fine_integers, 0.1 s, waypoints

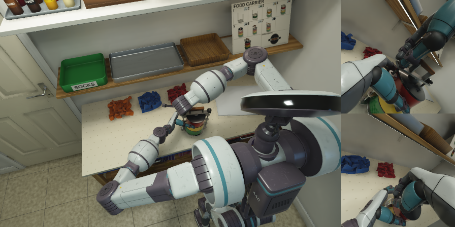R 531 142 1021, 0 1 -100, 84 -54 0, 13, tips 22 42 152, 34 69 154, 9 83 155. L 524 89 935, -12 -96 -26, -99 12 -1, 111, tips 22 9 153, 30 -124 155, 7 -121 155. Base. Camera -160 389 2036, 56 -14 -81, -27 -96 -2
53060,14215,102129,-27517,-15066,-53,1301,2242,4223,15212,3443,6854,15397,902,8274,15460,52442,8860,93517,12892,-14679,9991,11123,2211,920,15322,2976,-12384,15536,666,-12101,15505,0,0,0

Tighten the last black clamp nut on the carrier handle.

52743,14091,102003,-28005,-14228,74,34,2429,6050,14560,3170,5836,15007,809,6658,14845,52592,8969,93514,12912,-14665,9898,9687,2075,-1757,15683,2885,-11684,15653,757,-11226,15601,2,-2,0
